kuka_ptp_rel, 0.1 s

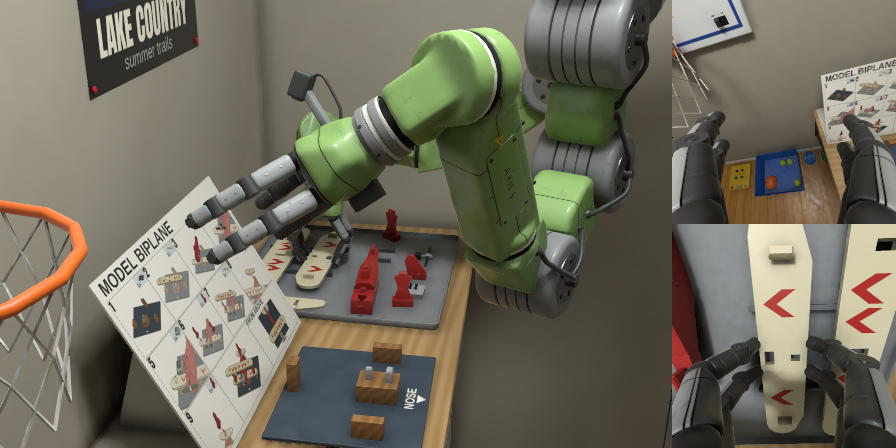R joints 0 34 3 55 37 -113 26, 613 -201 23, 0 -1 -100, 98 19 0, 48, tips 18 -33 146, 18 32 146, -18 31 146, -18 -33 146. L joints 79 -10 60 101 107 -142 102, 339 545 410, 78 21 -58, 8 -97 -24, 126, tips 18 74 147, 18 -74 147, -18 -74 147, -18 74 147. Torso joints 783. Base. Camera -54 1204 715, 38 -85 -37, -91 -40 -2

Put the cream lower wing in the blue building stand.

R: PTP_REL {A1 0.01, A2 0.09, A3 -0.05, A4 -0.09, A5 -0.03, A6 0.06, A7 -0.04}
R: GRIP(32.1)
R: SET_index({index_x 0.0, index_y 0.8, index_z 1.6})
R: SET_middle({middle_x 0.0, middle_y 0.7, middle_z 1.6})
R: SET_ring({ring_x 0.0, ring_y -1.3, ring_z 1.6})
